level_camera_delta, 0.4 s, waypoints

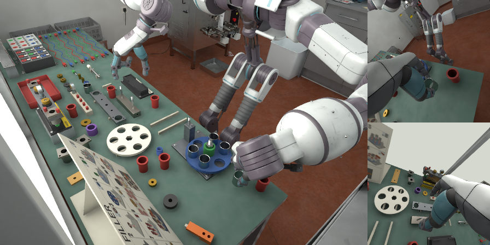R -186 485 814, 0 100 1, -95 0 -32, 61, tips 21 3 153, 21 113 154, 9 55 92. L 199 635 468, -1 100 0, 1 0 -100, 16, tips 21 -32 153, 23 -83 155, 9 -54 84. Base. Camera 710, 2 67 75, 100 -3 0

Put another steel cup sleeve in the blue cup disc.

R500500500500500500499t500500500i500500500m500500499 L452440565500535500485t502477494i503523493m500499495 B500500500
